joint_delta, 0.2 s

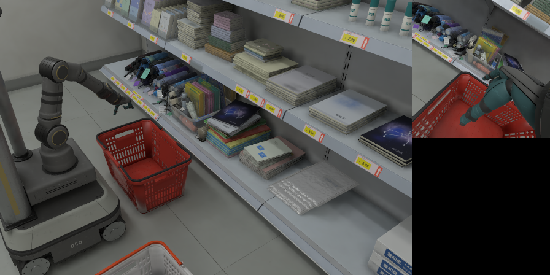R joints -16 10 10 126 124 -4 -95, 461 204 408, 2 31 -95, 100 0 2, 61, tips 13 -11 103, 13 89 104, 5 36 63. Torso joints 8. Base. Camera -176 -1413 1378, 48 67 -56, 81 -58 0

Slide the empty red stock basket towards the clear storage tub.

R816453798514779467194499t501500500i500500500m500500500 B500500500
